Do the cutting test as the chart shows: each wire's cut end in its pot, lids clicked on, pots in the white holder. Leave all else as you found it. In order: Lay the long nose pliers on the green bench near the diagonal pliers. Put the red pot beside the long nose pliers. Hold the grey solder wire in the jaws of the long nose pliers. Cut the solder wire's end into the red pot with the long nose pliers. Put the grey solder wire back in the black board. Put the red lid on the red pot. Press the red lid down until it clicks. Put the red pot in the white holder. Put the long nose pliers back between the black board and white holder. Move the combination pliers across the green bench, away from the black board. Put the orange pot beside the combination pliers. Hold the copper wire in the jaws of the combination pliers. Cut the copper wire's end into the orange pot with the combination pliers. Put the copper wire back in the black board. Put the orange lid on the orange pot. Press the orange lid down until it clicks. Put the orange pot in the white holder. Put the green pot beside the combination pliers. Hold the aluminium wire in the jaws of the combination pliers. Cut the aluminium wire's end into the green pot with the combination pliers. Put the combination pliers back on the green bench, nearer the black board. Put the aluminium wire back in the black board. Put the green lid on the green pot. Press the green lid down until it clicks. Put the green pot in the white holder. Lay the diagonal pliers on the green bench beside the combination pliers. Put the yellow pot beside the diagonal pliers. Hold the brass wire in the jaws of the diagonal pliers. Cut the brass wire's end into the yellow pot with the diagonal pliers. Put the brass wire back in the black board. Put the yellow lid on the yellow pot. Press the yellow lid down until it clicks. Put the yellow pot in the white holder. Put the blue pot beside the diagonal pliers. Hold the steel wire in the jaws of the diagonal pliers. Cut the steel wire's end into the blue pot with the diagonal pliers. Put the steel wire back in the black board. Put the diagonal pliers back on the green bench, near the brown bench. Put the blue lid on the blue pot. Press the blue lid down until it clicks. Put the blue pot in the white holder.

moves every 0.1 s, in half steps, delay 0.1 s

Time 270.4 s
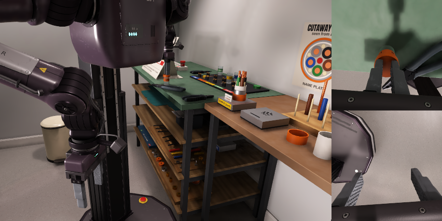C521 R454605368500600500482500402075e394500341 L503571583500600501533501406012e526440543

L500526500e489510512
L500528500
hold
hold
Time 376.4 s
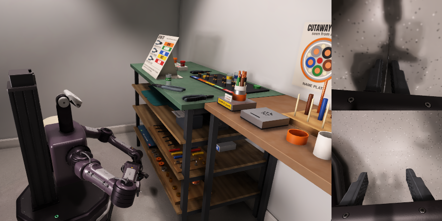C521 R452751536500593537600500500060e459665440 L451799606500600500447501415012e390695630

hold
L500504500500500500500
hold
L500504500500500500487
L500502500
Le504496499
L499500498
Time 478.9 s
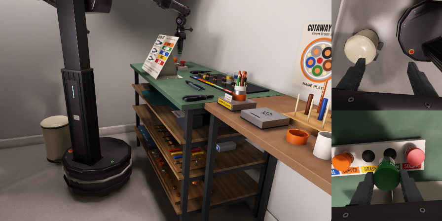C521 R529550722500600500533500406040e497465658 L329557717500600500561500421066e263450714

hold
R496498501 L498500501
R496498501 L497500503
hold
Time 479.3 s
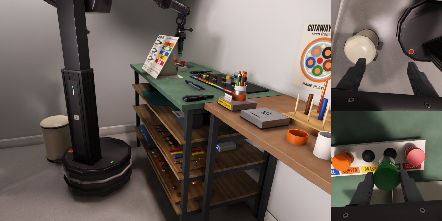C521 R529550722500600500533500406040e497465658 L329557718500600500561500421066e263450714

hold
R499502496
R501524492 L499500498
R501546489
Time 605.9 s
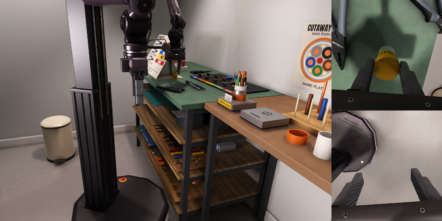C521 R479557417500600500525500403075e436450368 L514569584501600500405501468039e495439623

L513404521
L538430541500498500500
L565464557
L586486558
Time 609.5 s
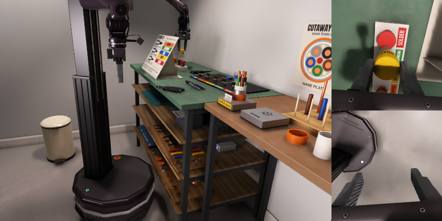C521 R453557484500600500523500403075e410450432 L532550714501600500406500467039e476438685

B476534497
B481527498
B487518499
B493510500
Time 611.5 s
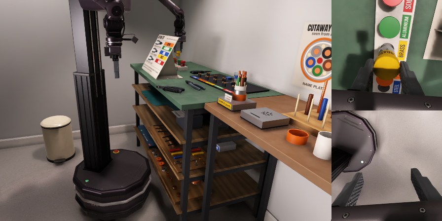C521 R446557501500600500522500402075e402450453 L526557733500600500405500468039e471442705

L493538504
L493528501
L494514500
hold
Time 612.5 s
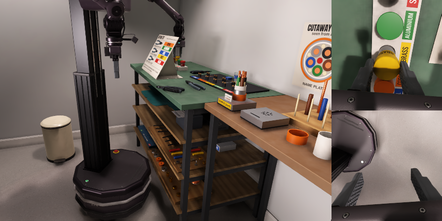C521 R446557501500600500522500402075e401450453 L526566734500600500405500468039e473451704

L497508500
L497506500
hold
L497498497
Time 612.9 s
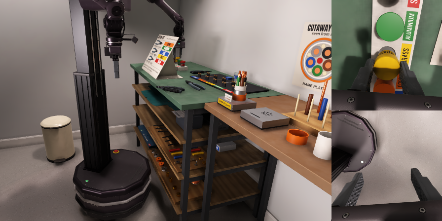C521 R446557501500600500522500402075e401450453 L526568734500600500405500468039e473452704

hold
hold
L497506500
L497516500
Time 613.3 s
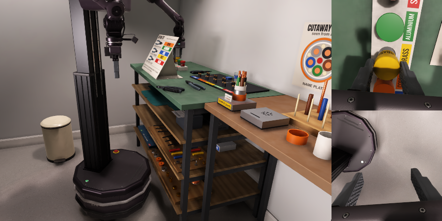C521 R446557501500600500522500402075e401450453 L526568734500600500405500468039e473452704

L497520497
L497516497
L499508498
hold
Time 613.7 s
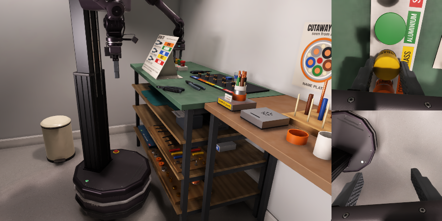C521 R446557501500600500522500402075e401450453 L526572734500600500405500468039e474456703

hold
hold
L496502498500500500510
hold
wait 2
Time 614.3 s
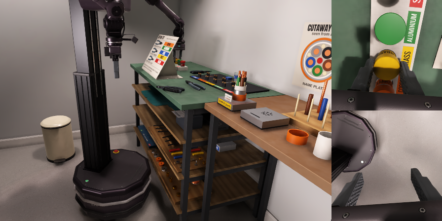C521 R446557501500600500522500402075e402450453 L526572734500600500405500468039e474456702

hold
hold
hold
L499496498
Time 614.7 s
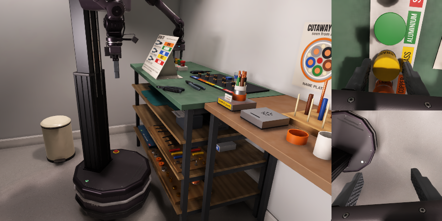C521 R446557501500600500522500402075e401450453 L525572734500600500405500468049e474457702

L499494498
L499476498
L497454500
L496442498
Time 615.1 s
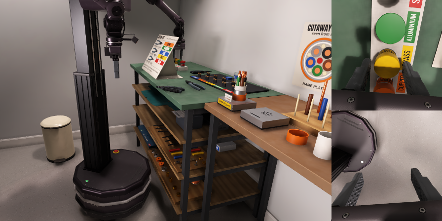C521 R446557501500600500522500402075e401450453 L526569734500600500405500468049e474455703

L496442498
L496462498
hold
hold
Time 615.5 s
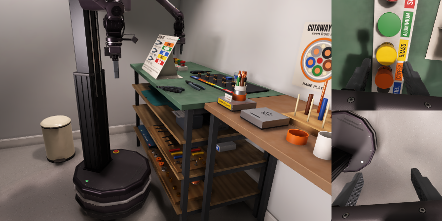C521 R446557501500600500522500402075e401450453 L525559734500600500405500468049e472445705

hold
L499498498 B501499500
B505493497
B514482492
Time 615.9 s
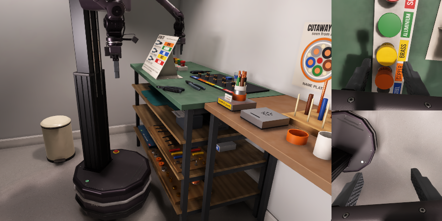C521 R446557501500600500522500402075e402450453 L526560733500600500405500468049e472445705

B523470486
B529461482
B532457480
B532457480
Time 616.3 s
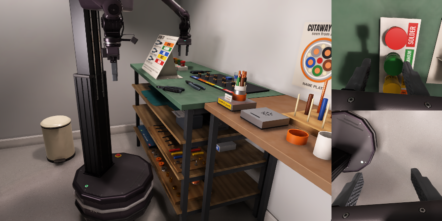C521 R448557483500600500517500402075e401449440 L538560712500600500404500472049e481444689

B529463482
B521472487
B512484493
B505493497
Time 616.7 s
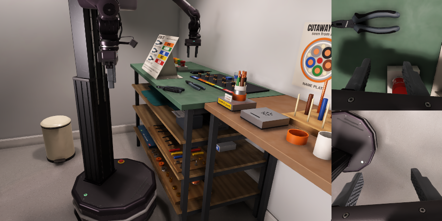C521 R450558462500600501513501401075e400450421 L551559686500600501403500477049e493445665

B508492495
B518482489
B529470483
B536463480
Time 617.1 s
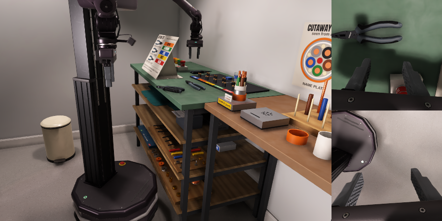C521 R449556458501600499510499401075e400450415 L555561680501600499402500479049e498445657

B539460479
B537462480
B530469483
B520479488
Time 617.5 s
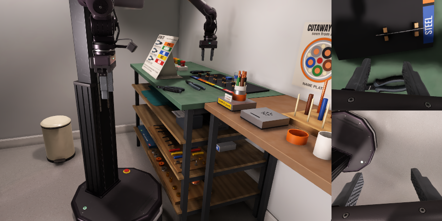C521 R453558429500600501504501400075e400449395 L573559644500600501401500485049e513445630

B508491495
hold
hold
hold
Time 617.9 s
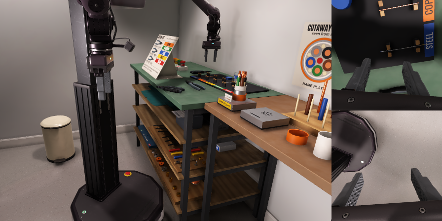C521 R452557427500600500503500400075e399450388 L575559639500600500401500487049e517445621

hold
hold
hold
hold
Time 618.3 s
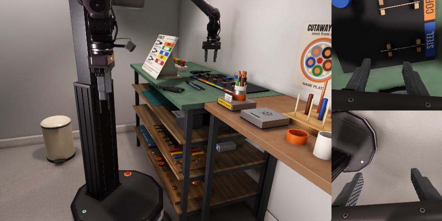C521 R453557426500600500503500400075e399450388 L576560639500600500401500487049e517445622

hold
hold
R498498501 L501498492497484500503
L507498478494470500500
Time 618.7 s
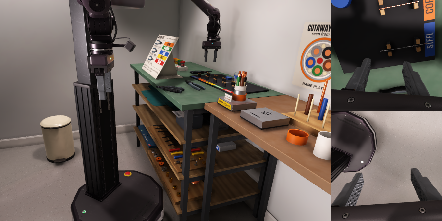C521 R452557427500600500503500400075e399450388 L576560639500600500401500485049e517445621

L511498470495466497500
L511498470495464497500
L512498468495464497500
L514500464495466497500
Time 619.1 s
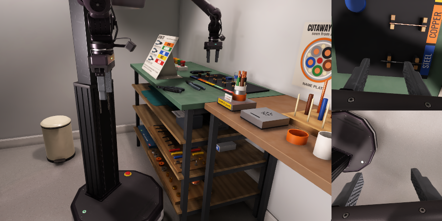C521 R453557426500600500503500400075e399450388 L579560633502600496409500459052e517446621

L516500463495466497500
L517500462495464497500
L517500462495464497500
L517500462495466497500
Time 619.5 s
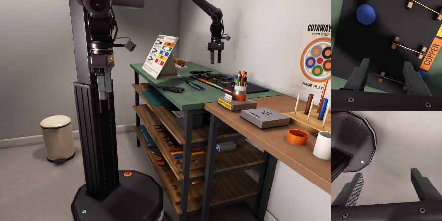C521 R453557427500600500503500400075e399450388 L583560625506600493423500436052e518447621

L517498462495466494500
L517498462496464493500
L517498464496464495500
L517500464496466495500
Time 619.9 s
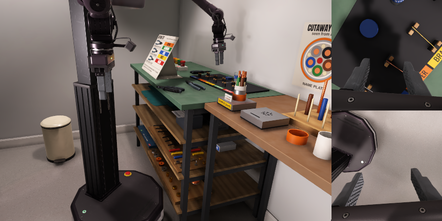C521 R453557426500600500503500400075e399450388 L588561617513599492443501418052e518447621

L518500463498466494500
L518500463498464494500
L517500462498464494500
L517498464499466493500
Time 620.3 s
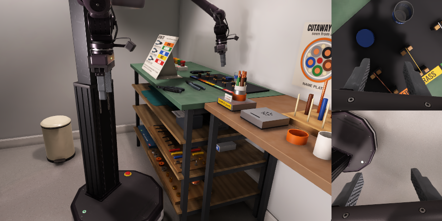C521 R453557426500600500503500400075e399450388 L592561609518598494468500405052e518449620

L517498464499466493500
L517498464499464493500
L515500466499464493500
L516498470499466493500
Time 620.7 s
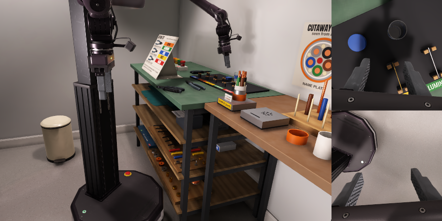C521 R453557426500600500503500400075e399450388 L597561601524597499494500400052e519452619

L513500473500466494500
L512498477500466494500
L507498481502466493500
L507498486502468493500
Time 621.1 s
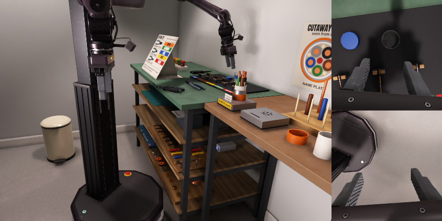C521 R453557426500600500503500400075e399450388 L600561595528596506521500402052e521457617

L503498492502480496500
hold
hold
hold
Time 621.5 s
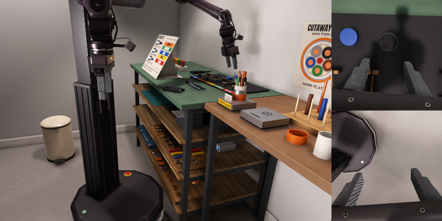C521 R453557426500600500503500400075e399450388 L601561593529595511533501406052e521460616

L514518507
L532536512497500500500
L535542510
L532540509
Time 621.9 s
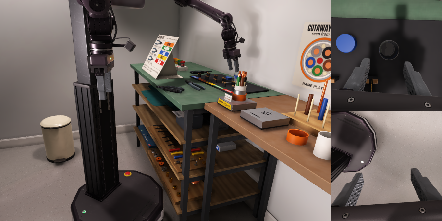C521 R452557426500600500503500400075e399450388 L606567595529595509533499406052e523465613

L522538507
L512534505
L508532503
L507528502
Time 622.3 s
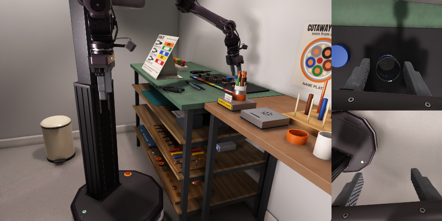C521 R453557426500600500503500400075e399450388 L611576597529595509533499405052e526473606

L504516502
L500504500
hold
hold
hold
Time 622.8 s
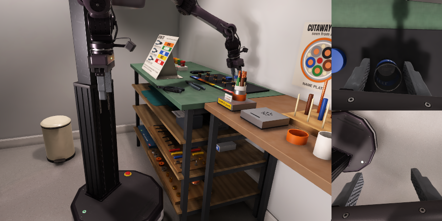C521 R453557426500600500503500400075e399450388 L612579597529595509533499405052e527476603

L497498500500500500497
L497498500500500500497
hold
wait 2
R497498500 L497498500500500500497
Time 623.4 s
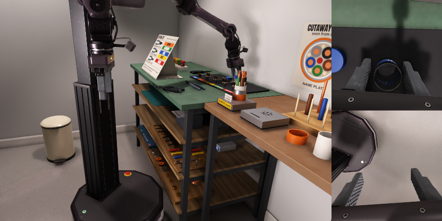C521 R453557426500600500503500400075e399450388 L612579597529595509533499405049e527476603

hold
L497498500500500500497
hold
L497496500502500499497
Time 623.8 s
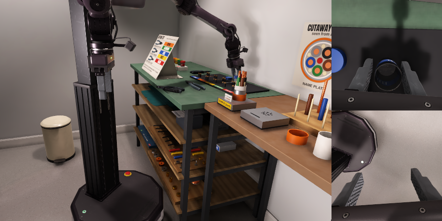C521 R453557426500600500503500400075e399450388 L612579597529595509533500405043e527476603

hold
L497498500500500500497
hold
L497498500500500500497
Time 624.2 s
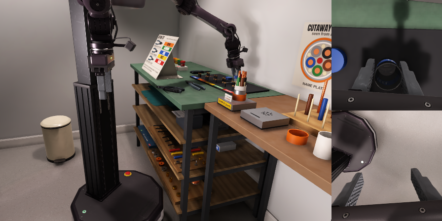C521 R453557426500600500503500400075e399450388 L612579597529595510533500405037e527476603

hold
L497498500500500500497
hold
L497498500499500498497
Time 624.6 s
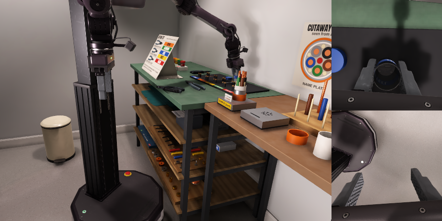C521 R453557426500600500503500400075e399450388 L612579597529595510533500405033e527476603

hold
L497498500500500500497
L497498500500500500497
L499498498500500500497
L499498498500500500497
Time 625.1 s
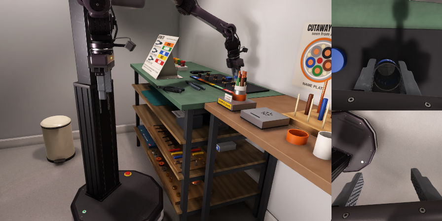C521 R453557426500600500503500400075e399450388 L612579597529595509533499405033e527476603

L497498500500500500497
L497498500500500500497
L497492500500500500497
L494464500500500500497
R497500500 L489436499500498500497
